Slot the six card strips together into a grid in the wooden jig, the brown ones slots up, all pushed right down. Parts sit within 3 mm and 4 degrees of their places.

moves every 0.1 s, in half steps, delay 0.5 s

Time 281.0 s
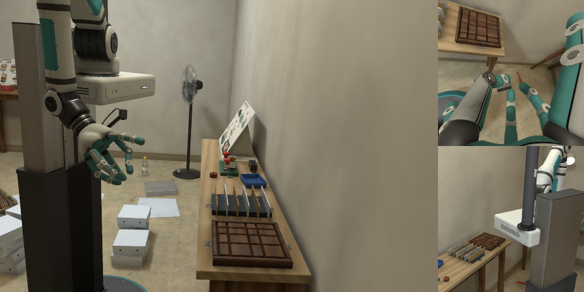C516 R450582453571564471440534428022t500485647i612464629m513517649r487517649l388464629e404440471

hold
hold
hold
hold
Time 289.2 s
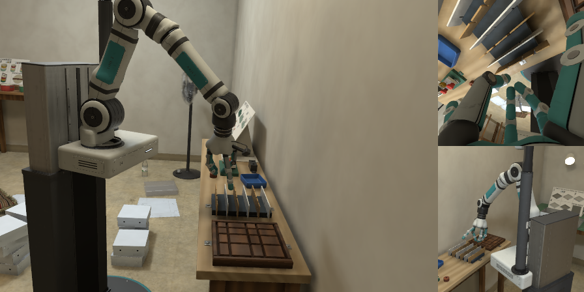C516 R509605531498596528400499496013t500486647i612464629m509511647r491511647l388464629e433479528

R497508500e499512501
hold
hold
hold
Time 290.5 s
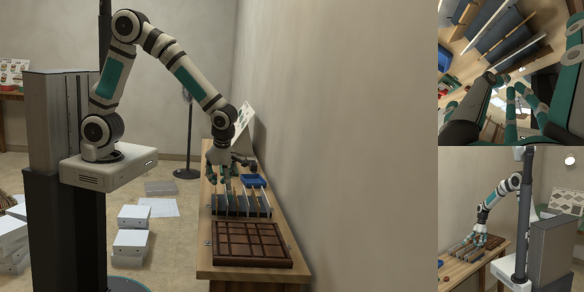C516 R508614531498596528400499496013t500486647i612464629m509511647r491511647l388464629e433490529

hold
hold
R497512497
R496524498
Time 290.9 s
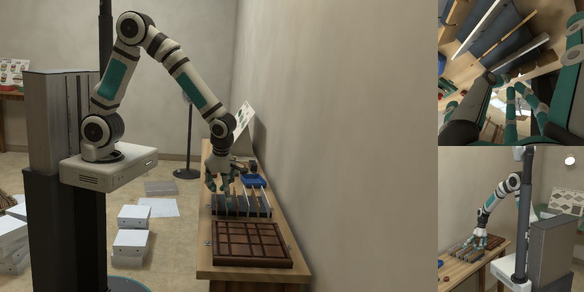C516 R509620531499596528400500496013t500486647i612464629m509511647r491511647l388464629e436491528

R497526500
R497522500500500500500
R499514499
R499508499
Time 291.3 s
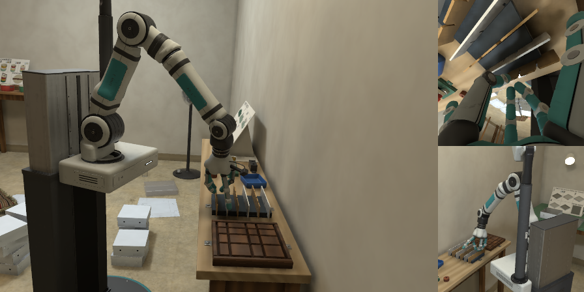C516 R508622531499596527400501496013t500486647i612464629m509511647r491511647l388464629e437491528

hold
hold
hold
Rt500506499m497496498r503496498
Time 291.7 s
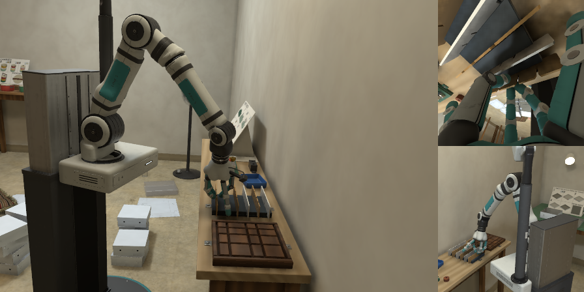C516 R508627531499596528400500496013t500486647i612464629m509511647r491511647l388464629e440493527

hold
Rt500507498m497496498r503496498
Rt500508496m497496498r503496498
Rt500509496m496496498r504496498
Rt500508496
Rm495495496r505495496
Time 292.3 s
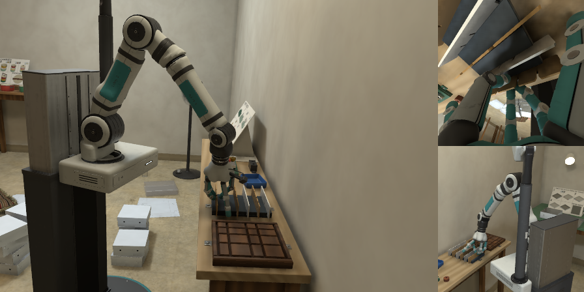C516 R508627531499596528400500496009t500488647i612464629m508510646r492510646l388464629e441493527

hold
hold
R496486498
R497468497500498500500
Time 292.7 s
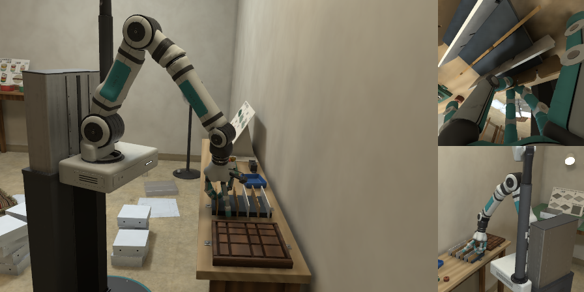C516 R508627531499596528400500496003t500493645i612464629m507508646r493508646l388464629e441493527

R500446492500488494500
R505432482499476487500
R510434469495458477500
R514448460491442467500
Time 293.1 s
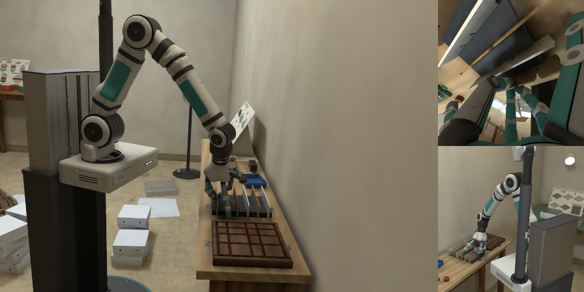C516 R508627531499596528400500496002t500493646i612464629m506508645r494508645l388464629e440492527

R516464453487432465500
R518478451483428467500
R518484451477428469500
R518486451471428472500
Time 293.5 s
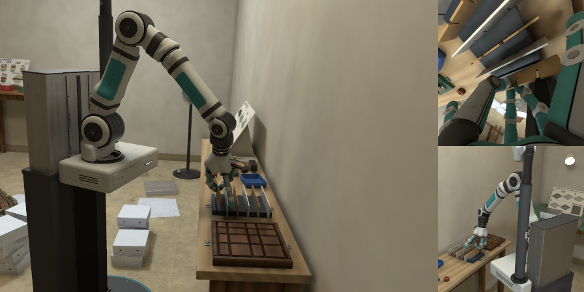C516 R510615528502596527402507483002t500493646i612464629m506508645r494508645l388464629e430489528

R518486451468428477500
R519488453467428482500
R519492453465428486500
R519496453462428491500
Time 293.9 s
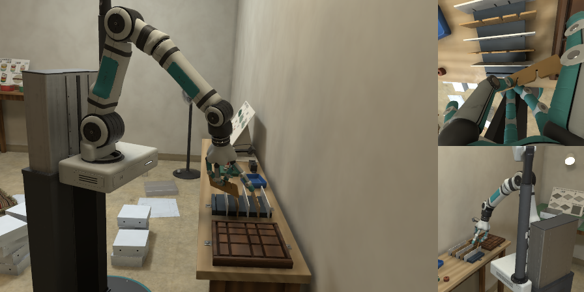C516 R514609518515597521428525436002t500493646i612464629m506508645r494508645l388464629e425488528

R519500453462428497500
R519506453462428503500
R520510451461428508500
R522514453464428514500
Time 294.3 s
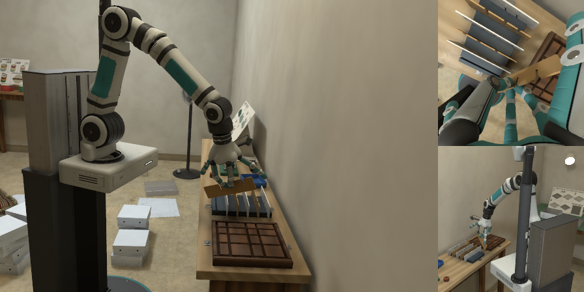C516 R518606508523597508476513404002t500493646i612464629m506508645r494508645l388464629e425487528

R520516454468428518500
R519516453469428523500
R520516451472428526500
R519518453478430529500
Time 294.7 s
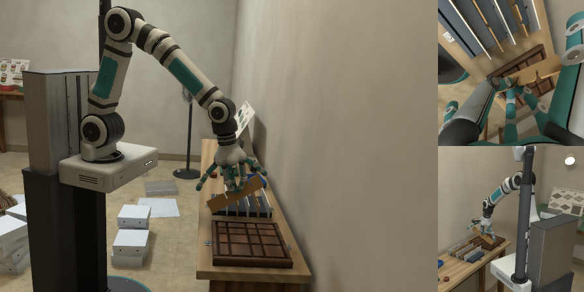C516 R523607497523597493531486406002t500493646i612464629m506508645r494508645l388464629e430489526

R517524454482432530500
R517528457485436530500
R516530464490448525500
R511528474494462520500
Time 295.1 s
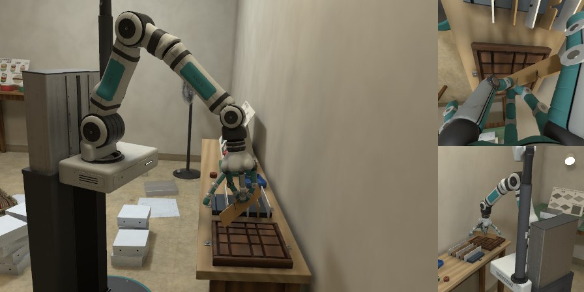C516 R528611486515597481578476442002t500493646i612464629m506508645r494508645l388464629e440493523

R505522485497478511500
R500514494500490506500
R497506497
hold
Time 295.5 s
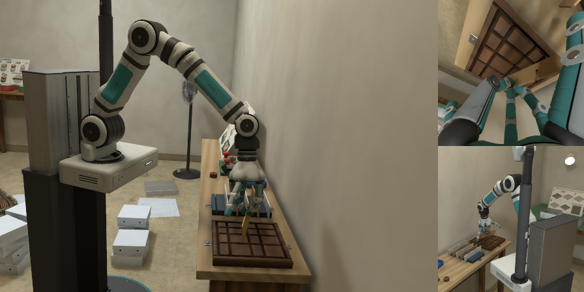C516 R532617476504596474599493489002t500493646i612464629m506508645r494508645l388464629e450499519

hold
hold
hold
hold
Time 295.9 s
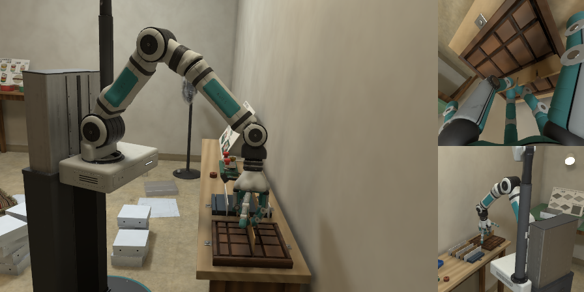C516 R533621473501596473600501504002t500493646i612464629m506508645r494508645l388464629e454502517

R499498501
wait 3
R499502499500500503500
R500508500500500506500
R500510500
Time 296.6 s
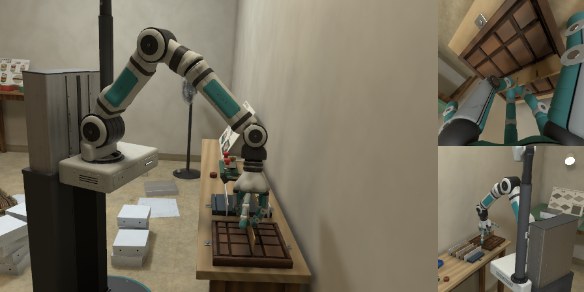C516 R533621473501596473600500504002t500493646i612464629m506508645r494508645l388464629e454502517

R497508500
R496506498
R497508500
R499510499
R499512499
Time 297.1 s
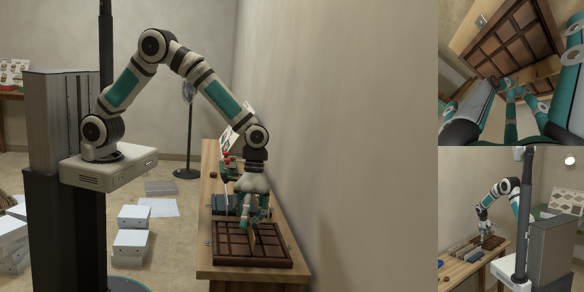C516 R533623474498596473600503504002t500493646i612464629m506508645r494508645l388464629e456503517

R497510500
R497506500
hold
hold
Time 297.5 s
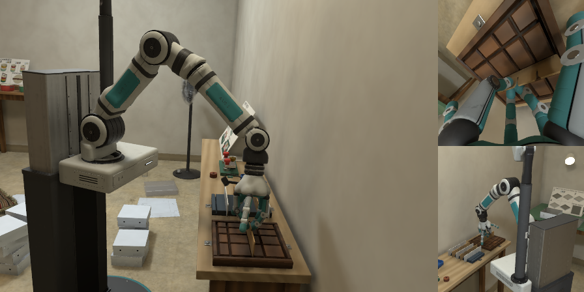C516 R533625474498596473600503504002t500493646i612464629m506508645r494508645l388464629e457504517

Rt500496500m502502500r498502500
hold
Rt500496500m502502500r498502500
Rt500495500m502503500r499503500
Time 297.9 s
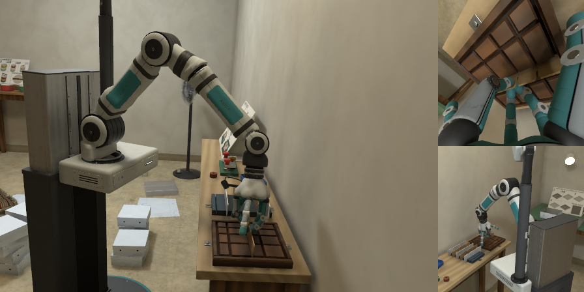C516 R533627473498596473600503504002t500493646i612464629m506508645r494508645l388464629e457504516

Rt500496501m501502501r499502501
hold
Rm499500501r500500501
hold
